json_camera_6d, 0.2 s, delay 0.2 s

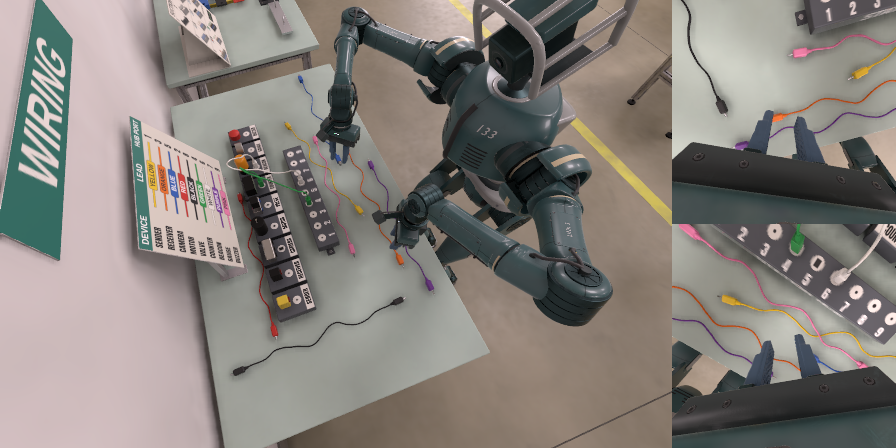R 10 -213 1029, -2 61 80, -91 -34 23, 30. L 160 42 881, -16 44 88, 14 -88 46, 30. Base. Camera 1740, -5 -47 -88
{"right": {"position": [0.010, -0.213, 1.029], "rotation": [-0.412, 0.720, -0.559, -0.911, -0.340, 0.234], "gripper": 0.030}, "left": {"position": [0.160, 0.042, 0.881], "rotation": [-0.978, -0.195, -0.079, 0.137, -0.876, 0.463], "gripper": 0.030}, "base": [0.000, 0.000, 0.000]}

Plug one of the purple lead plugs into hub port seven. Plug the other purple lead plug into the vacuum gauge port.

{"right": {"position": [0.033, -0.219, 1.044], "rotation": [-0.259, 0.871, -0.418, -0.964, -0.207, 0.165], "gripper": 0.030}, "left": {"position": [0.181, 0.064, 0.882], "rotation": [-0.930, -0.307, 0.203, 0.366, -0.827, 0.427], "gripper": 0.030}, "base": [0.000, 0.000, 0.000]}
